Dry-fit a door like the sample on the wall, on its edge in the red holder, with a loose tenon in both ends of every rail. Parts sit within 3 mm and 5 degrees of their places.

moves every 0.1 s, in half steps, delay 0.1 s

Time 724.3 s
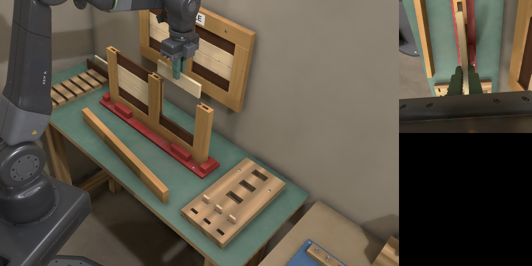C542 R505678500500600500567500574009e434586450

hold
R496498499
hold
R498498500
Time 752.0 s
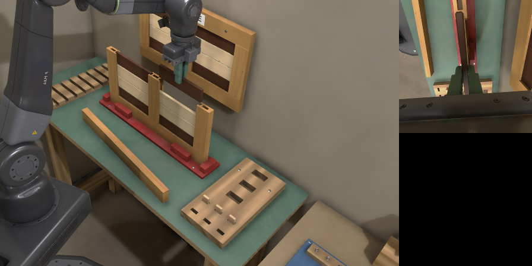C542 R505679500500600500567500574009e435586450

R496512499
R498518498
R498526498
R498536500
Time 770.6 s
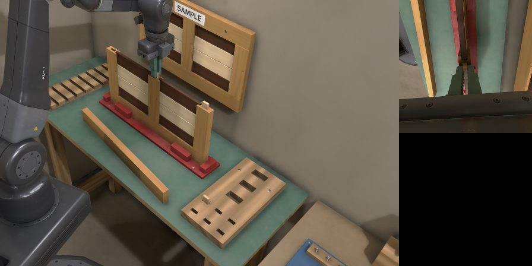C542 R485687518500600500567500574007e429587457

hold
hold
hold
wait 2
R500474498
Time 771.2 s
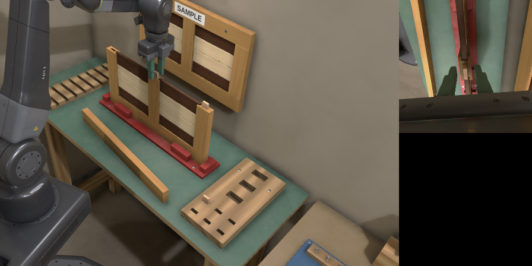C542 R485687518500600500567500574030e429587457

R504450488
R519448459
R536464427
R549486411
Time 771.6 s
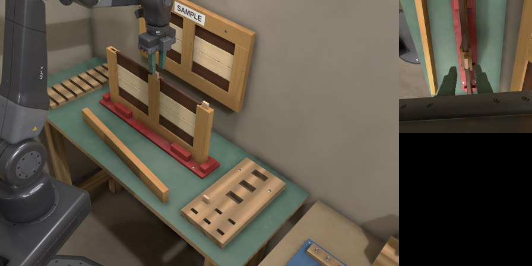C542 R488679512500600500567500574030e428584450

R552504405
R551516403
R550520405
R550522405
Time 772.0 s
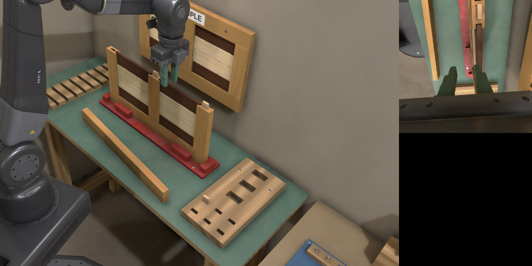C542 R498679495499600500567500574030e429583445

R550522407
R548524405
R550524407
R550524407
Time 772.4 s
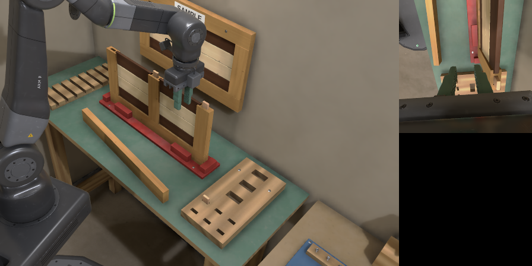C542 R510685472499600501567500574030e436584439

R550528407
R547538411
R544550418
R538566427
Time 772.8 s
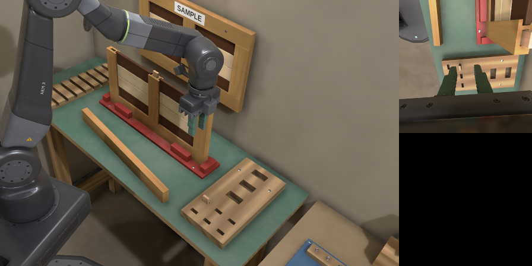C542 R521693453499600501567500574030e445586436

R533578436
R525590449
R518596462
R512600476
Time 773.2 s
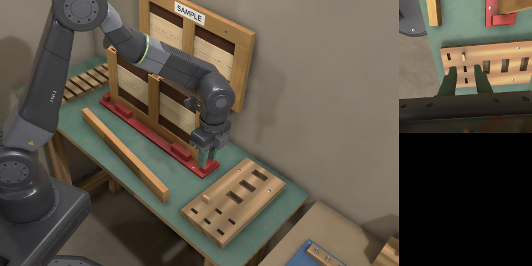C542 R528710440499600500567500574030e459593436

R507600485
R501582492
R499556496
R498528500
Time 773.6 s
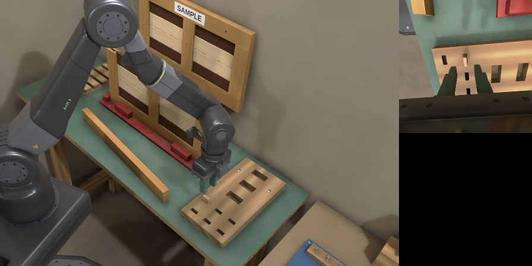C542 R529730437499600500567500574030e470601438

R498508500
hold
hold
R498514500
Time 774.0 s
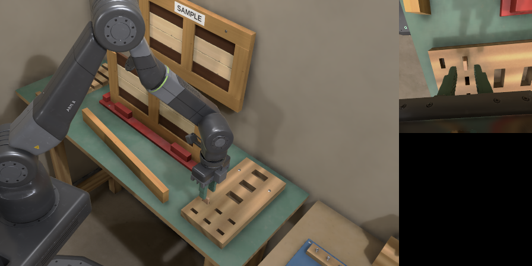C542 R529732437500600500567500574030e471601438

R498530500
R498536500
R498528500500500500470
R498516500
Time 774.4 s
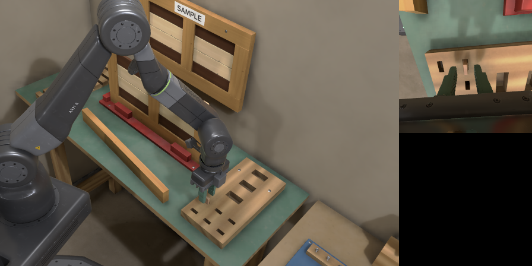C542 R530738437500600500567500574030e475605439

hold
hold
hold
hold
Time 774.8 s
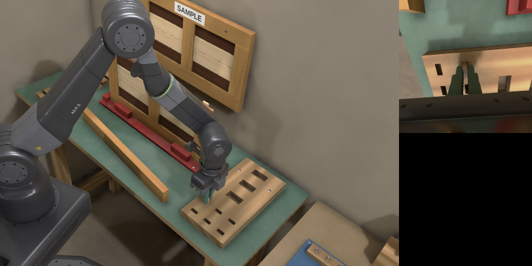C542 R529739437500600500567500574007e476605439

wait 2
R498482502
R498462502
R493438503
R490422511
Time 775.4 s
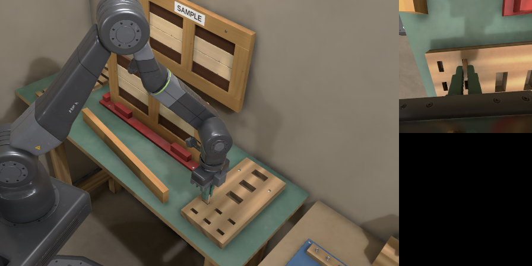C542 R529732437500600500567500574007e471601438

R479412527
R467410543
R454418559
R446430570
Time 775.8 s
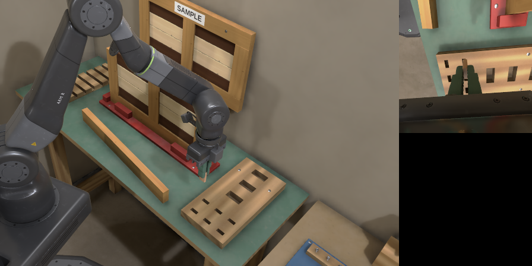C542 R523714446500600500567500574007e456591439

R443442578
R440452581
R437458585
R435462587
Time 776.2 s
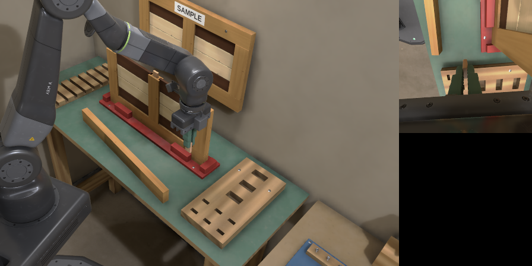C542 R512704461500600500567500574007e445587441

R435462587
R435462587
R435462587
R435464587
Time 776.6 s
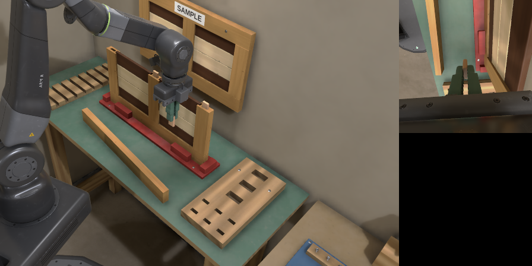C542 R497695482500600500567500574007e431583444

R437464587
R437462587
R437462587
R435464585
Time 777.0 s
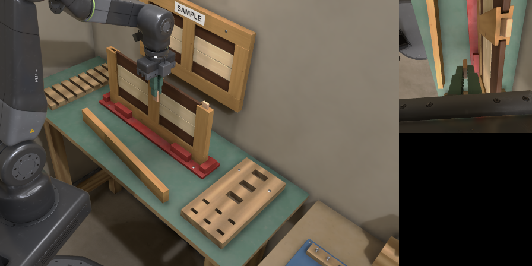C542 R484687500500600500567500574007e425582446

R435464587
R437462587
R437462587
R437464585
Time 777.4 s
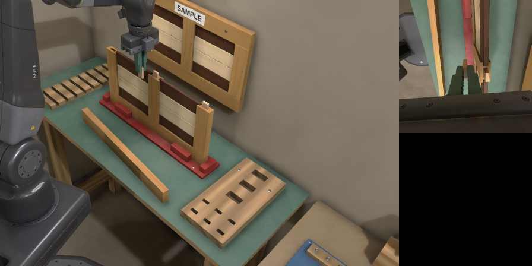C542 R472680517500600500567500574007e421583449

R437464585
R437464585
R435470587
R435478587
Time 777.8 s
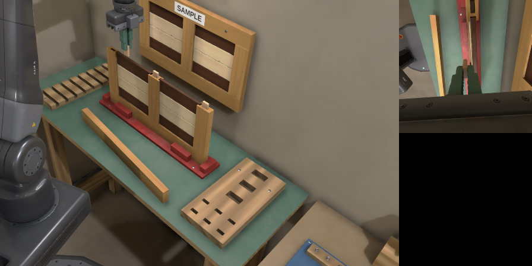C542 R457672538500600500567500574007e417585459

R438500583
R443522576
R462540548
R482544521
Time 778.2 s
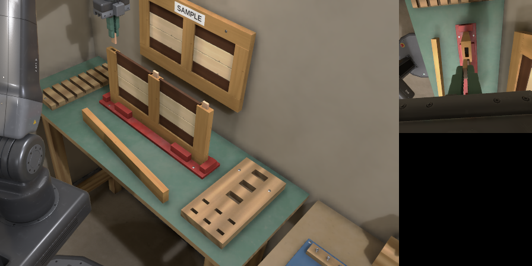C542 R446674553500600499567501574007e415589468

R497526504
R500508498
hold
hold
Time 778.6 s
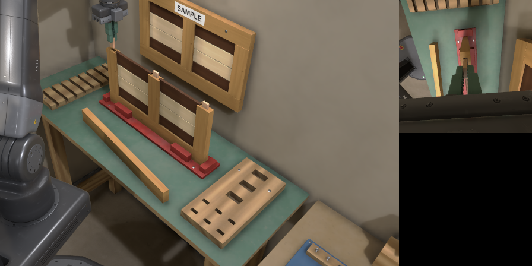C542 R445679554500600500567500574007e415591472

hold
hold
hold
R503500496
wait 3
R500504498
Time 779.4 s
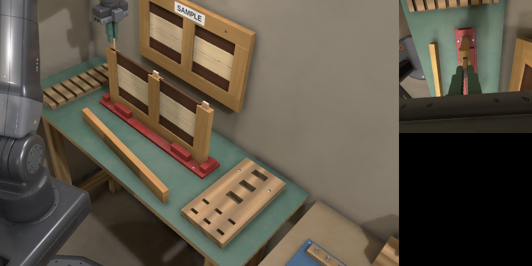C542 R445679554500600500567500574007e415591472

R500508498
R500512498
R500512498
R498518498
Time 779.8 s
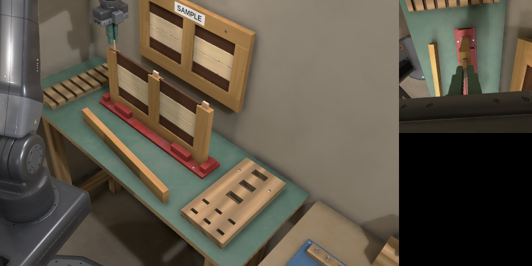C542 R445682554500600500567500574007e415592473

R498524498
R500524498
R500518498
hold
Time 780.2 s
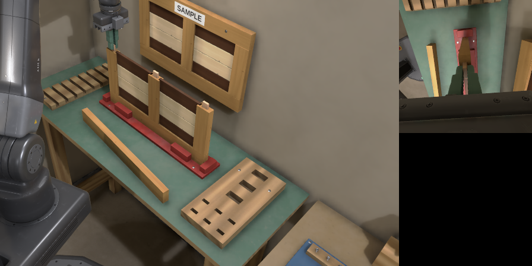C542 R445687554500600500567500574007e415592474

hold
hold
R500502498500500500523
hold
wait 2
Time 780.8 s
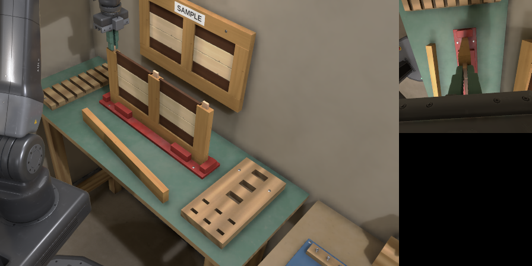C542 R445687554500600500567500574022e415592474

hold
hold
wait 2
R501472496500500500520
R502448490
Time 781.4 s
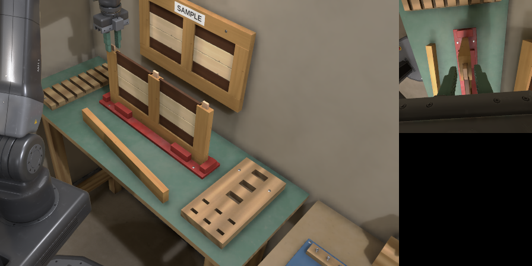C542 R445687554500600500567500574030e415592473

R507442459
R514456427500502500500
R520488406500504500500
R523520400500506500500
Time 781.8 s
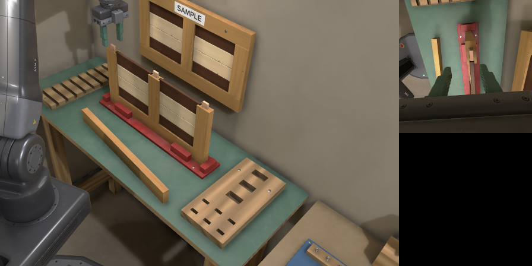C542 R447677544500600500568500573050e415586461

R523542400498506500500
R520548402498504500500
R520550402500504500500
R520552404500504500500
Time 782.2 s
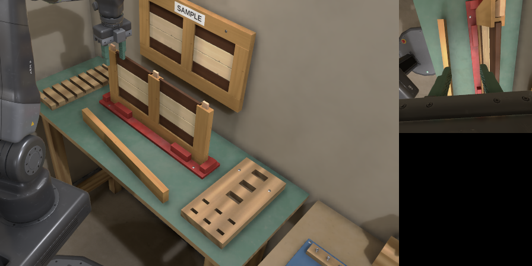C542 R452686523500600500571500571050e415582450

R520554404500504498500
R520556406500504498500
R517562412498504500500
R515570419498504500500
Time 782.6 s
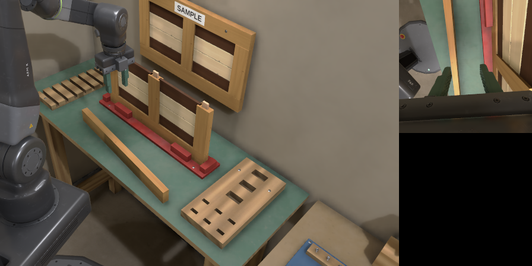C542 R456698503500600501573500568050e416581444

R516580430500504500500
R512588437
R510596453498502500500
R506596466
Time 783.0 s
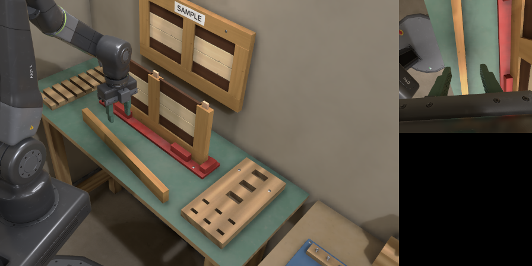C542 R459716488499600500574500567050e422583451

R503580482
R502558490
R499530496
hold
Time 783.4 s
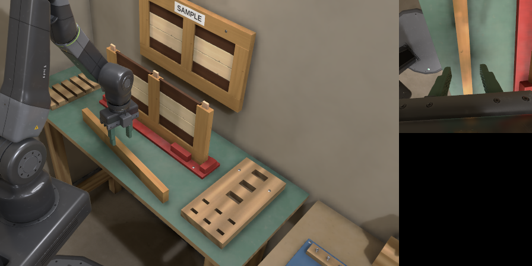C542 R460732485499600499575501567050e429589463

hold
hold
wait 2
R500500500
hold
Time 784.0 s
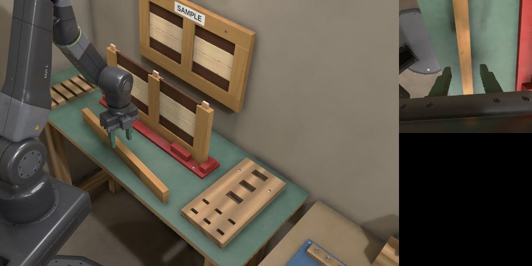C542 R460732485500600500575501567050e429589463

hold
hold
R498522500
R498544502
R498552502
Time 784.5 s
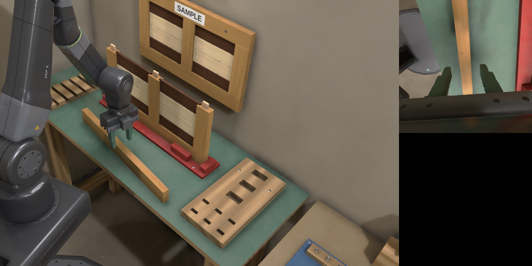C542 R460734485500600500575500566050e430590465

R500544500502500498460
R500526498502500498460
R498508498500502500460
R498500498
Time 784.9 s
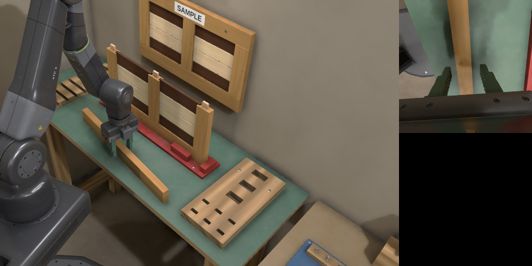C542 R460743486500600500575500566050e435596473

R498500498500500500500
R500500498500500500469
hold
hold
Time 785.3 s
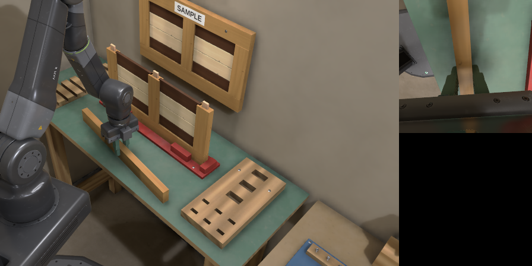C542 R460743486500600500575500566022e435596473

hold
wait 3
R498472500
R498442500
R500412500
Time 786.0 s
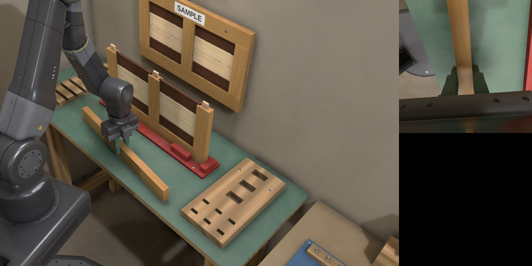C542 R460737486500600500575500566022e432592468

R504396503
R505388507500498500500
R508388511
R512388516
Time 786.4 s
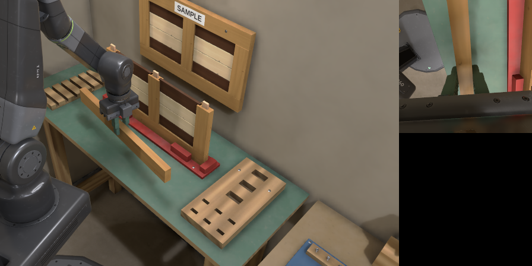C542 R461718487500600500575500566022e424584453

R515390521502498500500
R520394528502496500500
R525398534500496500500
R533404544500496500500
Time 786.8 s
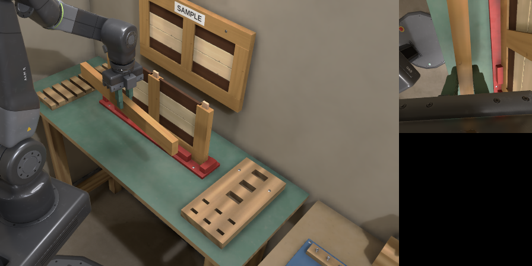C542 R465692492500600500573500568022e415579437

R540412553500496500500
R548424563500494500500
R555438570500492500500
R558452577500492500500
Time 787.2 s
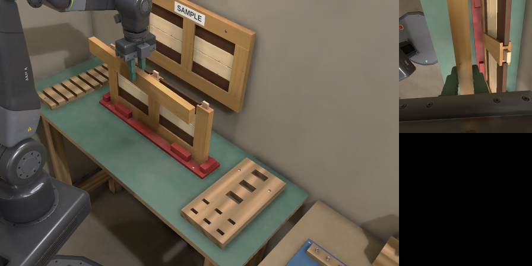C542 R475676505500600500570500571022e419581442

R557468574500494500500
R541496556
R523520532502498498500
R508518511502498498500
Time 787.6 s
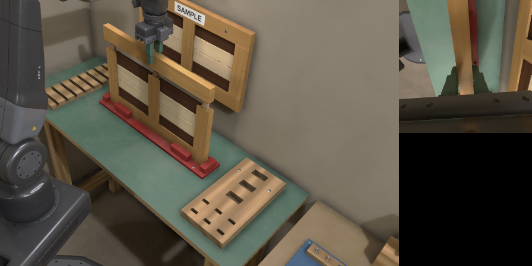C542 R485675518500600500568500574022e426585453

hold
R498498498
hold
hold
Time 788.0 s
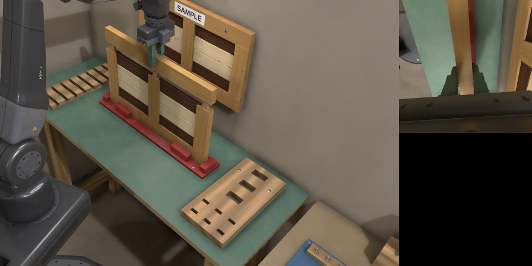C542 R485676518500600500567500574022e426585454

R498502498
R496508497
R496510497
R498510498
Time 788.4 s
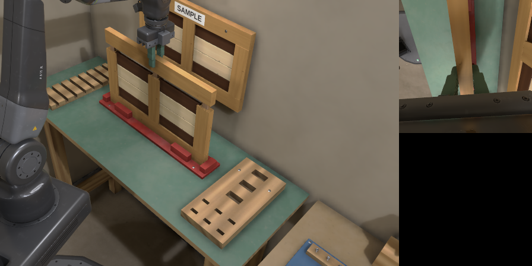C542 R485678518500600500567500574022e427585454

R498516498
R498522498
R498520498
R498512498
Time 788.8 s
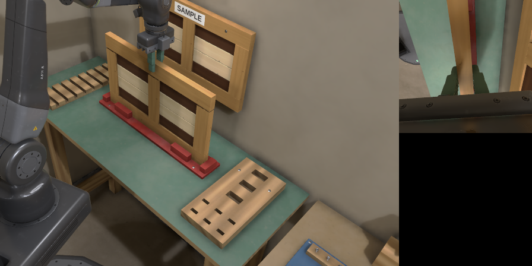C542 R485682518500600500567500574022e428586456

R498504498
hold
hold
hold
R498504498500500500528
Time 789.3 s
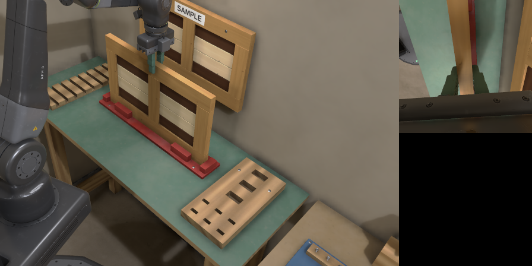C542 R485682518500600500567500574022e428586456

hold
hold
hold
hold
hold
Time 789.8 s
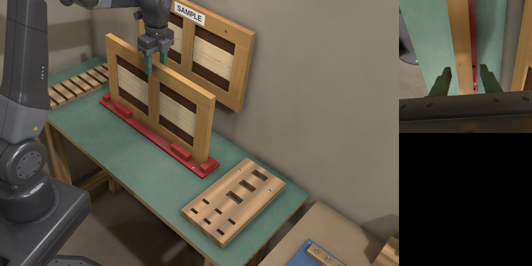C542 R485683518500600500567500574050e428586456

R498486498
R498462498
R489438490
R476424476
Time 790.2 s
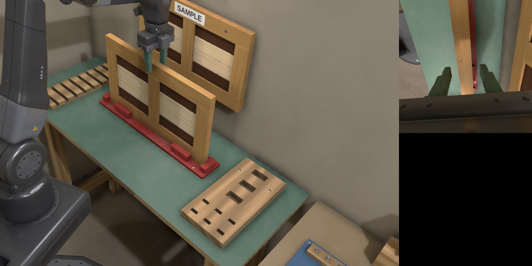C542 R484676518500600500567500574050e426585453

R459432455
R444454436
R433474426
R432482424
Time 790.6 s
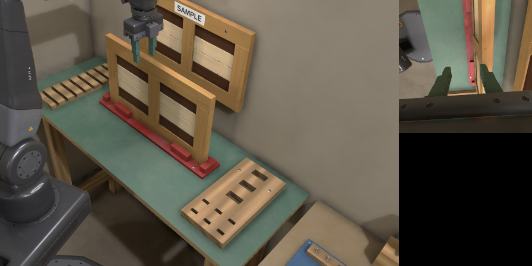C542 R475666508500600500567500574050e419581442

R440484433
R454488448
R471494467
R486498486
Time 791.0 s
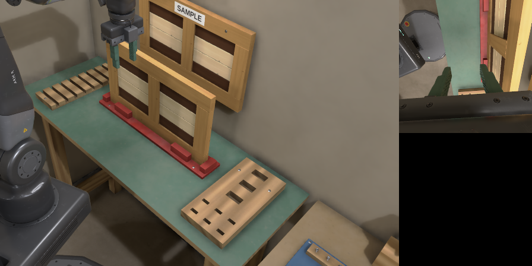C542 R463663494501600500567499574050e408578424

hold
hold
hold
hold
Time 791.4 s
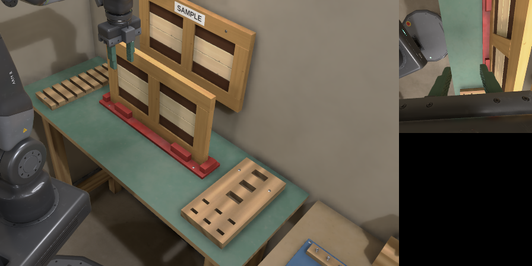C542 R463663494500600500567500574050e408578424

hold
hold
hold
hold
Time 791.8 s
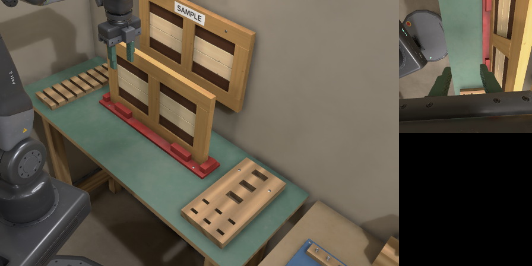C542 R463663494500600500567500574050e408578424

hold
hold
hold
hold
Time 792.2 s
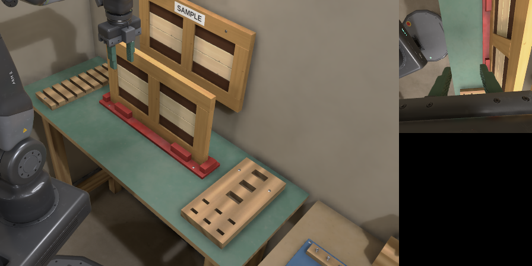C542 R463663494500600500567500574050e408578424

done
